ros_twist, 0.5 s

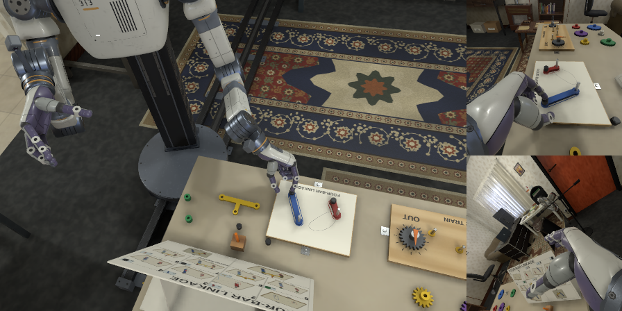R 550 -37 432, 55 81 -21, 82 -57 -7, 96, tips 15 -12 123, 21 106 124, 4 106 125, -13 107 122, -28 104 102. L 524 418 49, 58 0 -82, -4 -100 -3, 16, tips 15 -25 125, 17 -68 126, 6 -43 74, -10 -40 66, -22 -39 60. Base. Camera 1022 315 949, -58 -3 -82, 9 99 -10

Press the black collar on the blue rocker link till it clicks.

right_twist: {linear: {x: 0.000, y: 0.000, z: 0.000}, angular: {x: 0.00, y: 0.00, z: 0.00}}
right_gripper: {position: 0.096}
right_thumb: {thumb_x: 0.000, thumb_y: 0.000, thumb_z: 0.000}
right_index: {index_x: 0.000, index_y: 0.000, index_z: 0.000}
right_middle: {middle_x: 0.000, middle_y: 0.000, middle_z: 0.000}
right_ring: {ring_x: 0.000, ring_y: 0.000, ring_z: 0.000}
right_little: {little_x: 0.000, little_y: 0.000, little_z: 0.000}
left_twist: {linear: {x: 0.001, y: 0.046, z: 0.022}, angular: {x: 0.00, y: 0.00, z: 0.00}}
left_gripper: {position: 0.017}
left_thumb: {thumb_x: 0.000, thumb_y: 0.000, thumb_z: 0.000}
left_index: {index_x: -0.001, index_y: 0.000, index_z: 0.000}
left_middle: {middle_x: 0.000, middle_y: 0.000, middle_z: 0.000}
left_ring: {ring_x: 0.000, ring_y: 0.000, ring_z: 0.000}
left_little: {little_x: 0.000, little_y: 0.000, little_z: 0.000}
cmd_vel: {linear: {x: 0.000, y: 0.000}, angular: {z: 0.000}}
